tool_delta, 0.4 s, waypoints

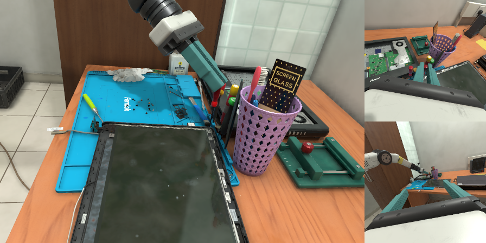R -540 86 94, 83 7 55, 55 -1 -84, 110. L 94 219 495, 71 61 -34, -44 0 -90, 11. Camera 343, 6 54 84, 99 -12 0

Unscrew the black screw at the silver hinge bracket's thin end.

R500500500500500500500 L498497500492500506489
